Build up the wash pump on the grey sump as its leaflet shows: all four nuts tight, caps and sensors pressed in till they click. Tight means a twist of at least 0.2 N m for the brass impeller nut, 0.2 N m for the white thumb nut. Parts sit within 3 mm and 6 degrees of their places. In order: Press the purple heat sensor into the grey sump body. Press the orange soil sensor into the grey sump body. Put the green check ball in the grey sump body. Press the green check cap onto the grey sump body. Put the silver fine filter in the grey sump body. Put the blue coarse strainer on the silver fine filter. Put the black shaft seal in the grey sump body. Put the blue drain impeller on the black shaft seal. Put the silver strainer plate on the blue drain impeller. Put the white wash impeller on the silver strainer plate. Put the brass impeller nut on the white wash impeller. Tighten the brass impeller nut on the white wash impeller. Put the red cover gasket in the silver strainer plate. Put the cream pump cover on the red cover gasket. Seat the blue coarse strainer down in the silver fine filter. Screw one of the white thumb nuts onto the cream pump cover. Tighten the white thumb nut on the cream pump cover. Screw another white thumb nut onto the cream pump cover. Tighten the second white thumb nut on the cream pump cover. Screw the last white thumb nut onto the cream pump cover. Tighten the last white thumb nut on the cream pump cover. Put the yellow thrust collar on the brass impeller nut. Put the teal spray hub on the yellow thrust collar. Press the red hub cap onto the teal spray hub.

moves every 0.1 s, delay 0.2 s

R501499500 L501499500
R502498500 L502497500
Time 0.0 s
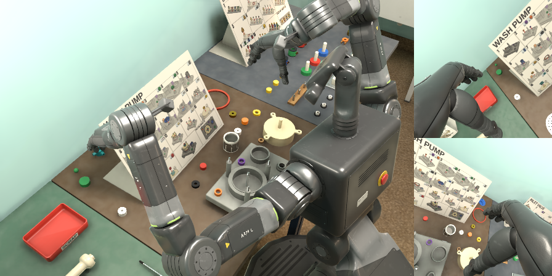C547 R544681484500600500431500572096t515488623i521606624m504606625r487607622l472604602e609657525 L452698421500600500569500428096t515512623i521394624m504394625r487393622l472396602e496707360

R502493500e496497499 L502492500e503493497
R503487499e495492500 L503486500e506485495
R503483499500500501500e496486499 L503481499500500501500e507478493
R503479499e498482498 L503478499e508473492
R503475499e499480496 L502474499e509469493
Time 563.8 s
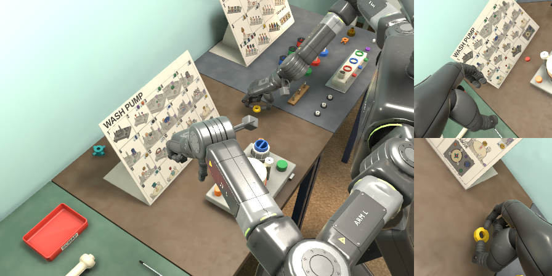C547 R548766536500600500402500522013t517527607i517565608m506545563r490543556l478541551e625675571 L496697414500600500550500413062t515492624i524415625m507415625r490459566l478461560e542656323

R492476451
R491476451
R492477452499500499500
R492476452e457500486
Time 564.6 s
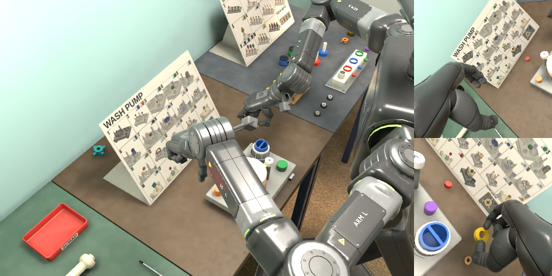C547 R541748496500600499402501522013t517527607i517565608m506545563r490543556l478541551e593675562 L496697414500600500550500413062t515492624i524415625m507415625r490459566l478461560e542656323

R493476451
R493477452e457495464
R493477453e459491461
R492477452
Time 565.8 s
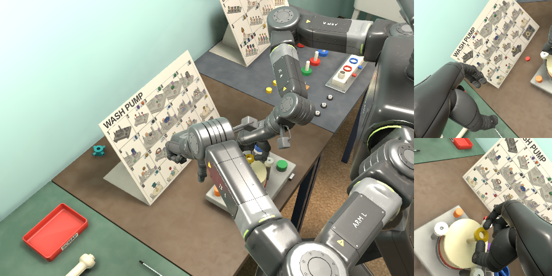C547 R534738454501600498402501522013t517527607i517565608m506545563r490543556l478541551e560677528 L496697414500600500550500413062t515492624i524415625m507415625r490459566l478461560e541656323

hold
hold
hold
R502499502
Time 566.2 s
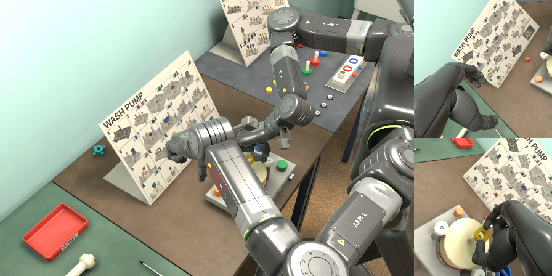C547 R534738454501600498402501522013t517527607i517565608m506545563r490543556l478541551e560677528 L495697414500600500550500413062t515492624i524415625m507415625r490459566l478461560e542656323

hold
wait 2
R502500500
R502501499500500501500
hold
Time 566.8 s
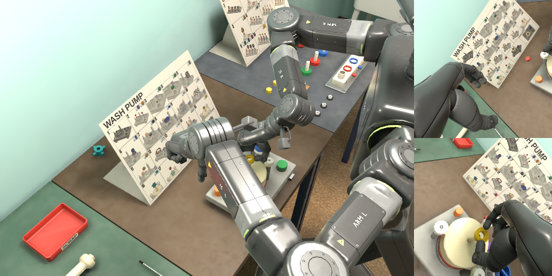C547 R534738454501600498402501522013t517527607i517565608m506545563r490543556l478541551e560678528 L496697414500600500550500413062t515492624i524415625m507415625r490459566l478461560e542656323

R502501500
R501501501
R501502501
R501502501
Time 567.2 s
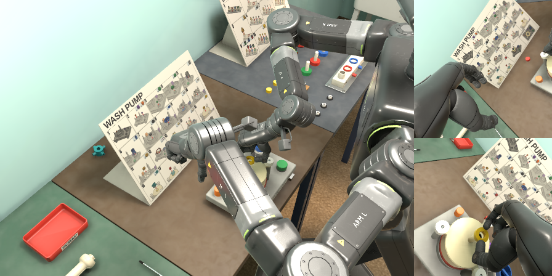C547 R534739454500600498402500522013t517527607i517565608m506545563r490543556l478541551e560678528 L496697414500600500550500413062t515492624i524415625m507415625r490459566l478461560e542656323

R502503501
R501503500
R501502500
hold
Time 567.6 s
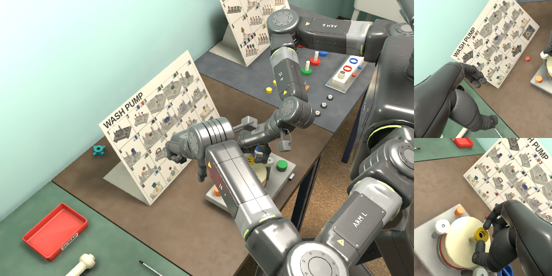C547 R534740454500600498402500522013t517527607i517565608m506545563r490543556l478541551e561679528 L496697414500600500550500413062t515492624i524415625m507415625r490459566l478461560e542656323

hold
Rt499504498
hold
R502500501 Le501495499
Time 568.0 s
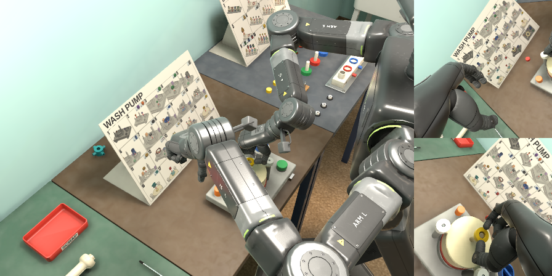C547 R534741454500600498402500522013t517527607i517565608m506545563r490543556l478541551e561679528 L495697414500600500550500413062t515492624i524415625m507415625r490459566l478461560e542656323

R502505501
R501511501
R501516501
R501515500
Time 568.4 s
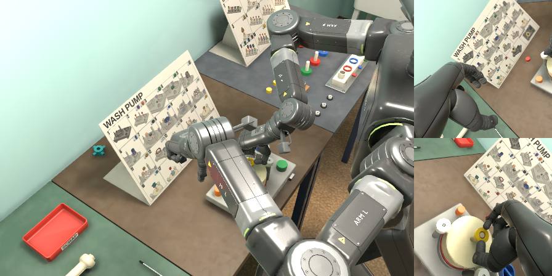C547 R534743454500600498402500522013t516527607i517565608m506545563r490543556l478541551e561680528 L495697414500600500550500413062t515492624i524415625m507415625r490459566l478461560e542654323

R502513500
R502510501
R501505501
hold
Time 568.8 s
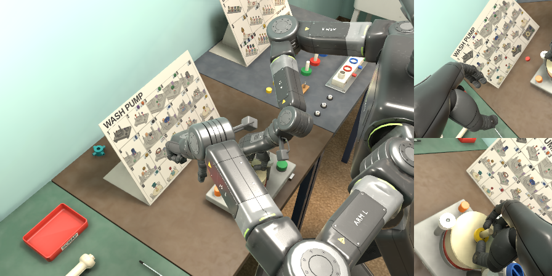C547 R534749454500600498402500522013t516527607i517565608m506545563r490543556l478541551e562684527 L496697414500600500550500413062t515492624i524415625m507415625r490459566l478461560e542654323

Rt500503498
Rt499502498i501494497
hold
Lt500502500i499497501m499504499
Lt500508500i497490501m498521490
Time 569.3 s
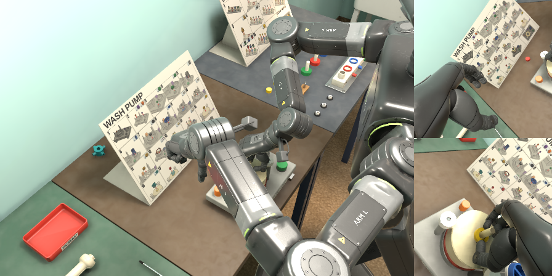C547 R534749454500600498402500522013t516527607i517565608m506545563r490543556l478541551e562684527 L496697414500600500550500413062t515492624i524415625m507415625r490459566l478461560e542654323

Lt500515500i494484500m499535472
Lt500517499i494485498m500533458
Lt500512498i495491497m503519466
hold
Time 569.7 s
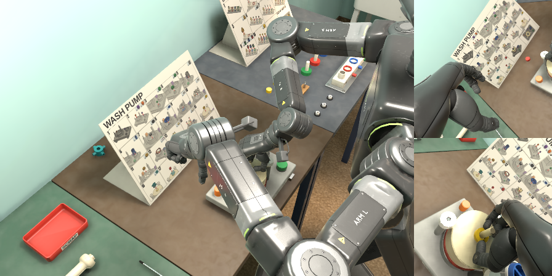C547 R534749454500600498402500522013t516527607i517565608m506545563r490543556l478541551e562684527 L495697414500600500550500414066t515504625i519400626m504445605r490459566l478461560e542654323

Lm500502493
Lm500500495
Rt500502499m500500501 Lm500500496
Rt500501500i500497499
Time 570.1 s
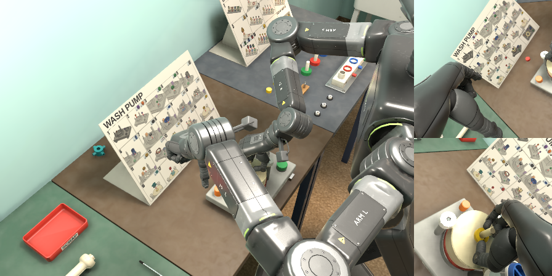C547 R534749454500600498402500522013t516527607i517565608m506545563r490543556l478541551e562684527 L496697414500600500550500413069t515512623i516398625m506457578r490459566l478461560e542654323

Rt500499500i500501500m500500499
R502500500m500500499
Rt500498500i500502500
Rt500497500i500503500
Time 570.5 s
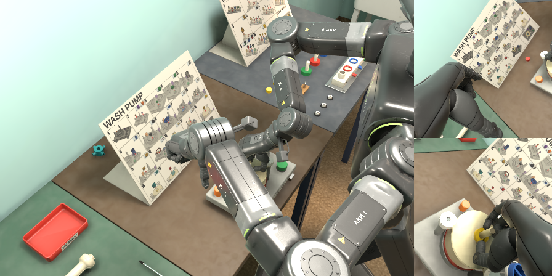C547 R534749454500600498402500522013t516527607i517565608m506545562r490543556l478541551e562684527 L495697414500600500550500413069t515512623i516399625m506457575r490459566l478461560e542654323

Rt499496500i499504500
Rt500496500i499506500m500499505r500500503l500499503
Rr500497506
Rm500499511r500499504l501497504
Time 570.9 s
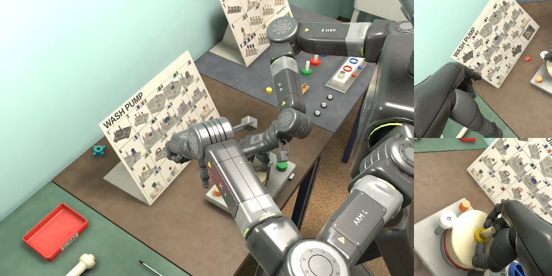C547 R534749454500600498402500522019t516523607i517569608m506545562r490543556l478541551e562684527 L496697414500600500550500413069t515512623i516399625m506457575r490459566l478461560e542654323

Rt501500499r500498505l501499504 Lt500498501i499500500
R500495501m500500507r500499505l500499504 L498499494499504502500t500489501i499505500
R501490501m500502508r500498503 L494499483497510505500t500483501i499511500
R501482504r500500502l500500502e498485504 L491499474497515507500i500511500
